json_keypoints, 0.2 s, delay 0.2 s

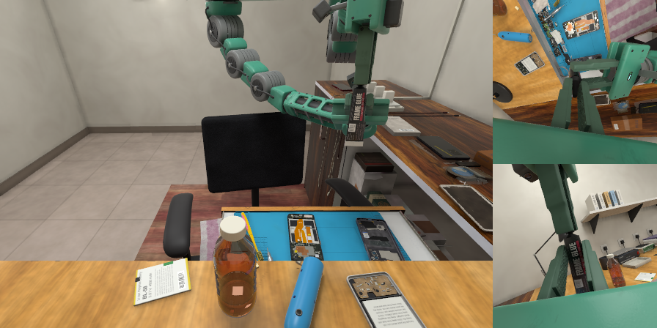R 686 109 1116, 82 -34 47, -33 -94 -9, 24. L 675 113 1135, 15 3 -99, -85 51 -12, 11. Base. Camera 1157 -54 1243, -87 -8 -49, -8 100 -2
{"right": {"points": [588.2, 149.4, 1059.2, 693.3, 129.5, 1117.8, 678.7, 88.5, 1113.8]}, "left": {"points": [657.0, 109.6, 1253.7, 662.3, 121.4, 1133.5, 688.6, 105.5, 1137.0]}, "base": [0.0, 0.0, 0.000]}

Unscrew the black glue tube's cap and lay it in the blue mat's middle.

{"right": {"points": [588.2, 149.4, 1059.2, 692.7, 127.5, 1117.6, 679.4, 90.5, 1114.0]}, "left": {"points": [657.0, 109.7, 1254.0, 666.9, 118.8, 1134.3, 683.9, 108.5, 1136.6]}, "base": [0.0, -0.1, 0.000]}
